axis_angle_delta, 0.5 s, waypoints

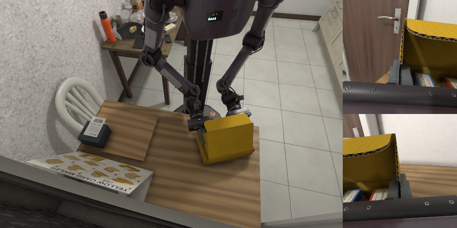R 466 -123 111, 100 1 -4, 1 -100 -2, 2. L 459 87 110, 100 7 -3, 7 -100 2, 3. Base. Camera 804 -309 906, -55 6 -83, 18 98 -5

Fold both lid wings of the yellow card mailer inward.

right position: 0.0 0.1 -0.1; rotation: 0.41 0.07 0.91 0.5; gripper: 0.4
left position: 0.0 0.0 0.0; rotation: 0.27 0.96 0.00 0.1; gripper: 3.2
base: 0.0 0.0 0.0
